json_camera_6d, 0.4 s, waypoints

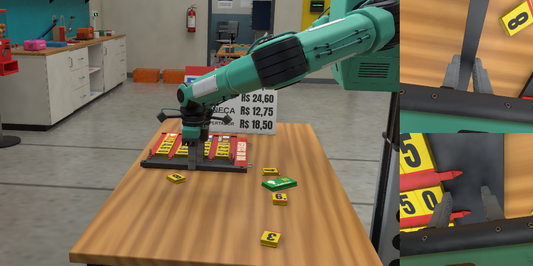R 3 83 1545, -2 96 29, -11 29 -95, 45. L -21 91 1306, -1 96 28, 14 -28 95, 19. Base. Camera 1403, 1 -96 -28
{"right": {"position": [0.003, 0.083, 1.545], "rotation": [0.994, 0.050, -0.101, -0.111, 0.286, -0.952], "gripper": 0.045}, "left": {"position": [-0.021, 0.091, 1.306], "rotation": [-0.990, -0.052, 0.129, 0.138, -0.279, 0.950], "gripper": 0.019}, "base": [0.000, 0.000, 0.000]}

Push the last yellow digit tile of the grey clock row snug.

{"right": {"position": [0.013, 0.043, 1.537], "rotation": [0.994, 0.052, -0.092, -0.103, 0.283, -0.954], "gripper": 0.045}, "left": {"position": [-0.031, 0.076, 1.352], "rotation": [-0.990, -0.054, 0.130, 0.140, -0.278, 0.950], "gripper": 0.007}, "base": [0.000, 0.000, -0.001]}
